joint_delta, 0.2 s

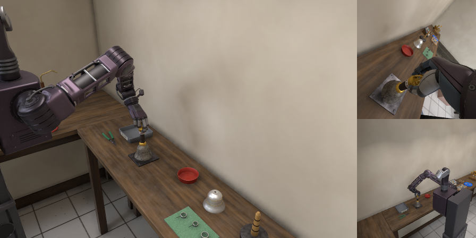R joints 112 -3 -142 83 -67 81 -20, 496 -68 159, 0 0 -100, -8 -100 0, 21, tips 13 22 104, 20 56 105, 5 57 105, -8 34 53, -18 33 48. Torso joints 697. Base. Camera -146 -967 768, 62 64 -46, 72 -69 1

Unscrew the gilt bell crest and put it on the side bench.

R518515507569419463460485t502520493i499491497m499490496r500500498l500500498 B500500500
